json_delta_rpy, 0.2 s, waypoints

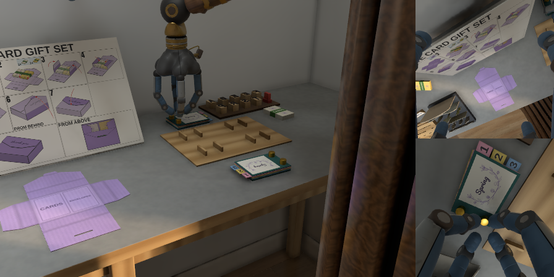R 798 -89 59, 0 0 -100, -95 30 0, 23, tips 0 -22 179, 21 0 179, 0 21 179, -21 0 179. L 773 241 406, 4 -2 -100, 32 -95 3, 195, tips 0 110 179, 110 0 179, 0 -110 179, -110 0 179. Camera -255 396 470, 80 -44 -40, -48 -87 0

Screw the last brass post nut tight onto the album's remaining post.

{"right": {"position": {"x": 0.8, "y": 0.0, "z": 3.9}, "rotation": {"roll": -0.4, "pitch": -0.1, "yaw": 24.0}, "thumb": {"thumb_x": 0.0, "thumb_y": 0.0, "thumb_z": -0.2}, "index": {"index_x": 0.1, "index_y": 0.1, "index_z": 0.0}, "middle": {"middle_x": -0.1, "middle_y": 0.1, "middle_z": 0.0}, "ring": {"ring_x": -0.1, "ring_y": -0.1, "ring_z": 0.0}}, "left": {"position": {"x": 0.2, "y": 0.2, "z": -0.2}, "rotation": {"roll": 0.0, "pitch": 0.1, "yaw": 0.0}}}
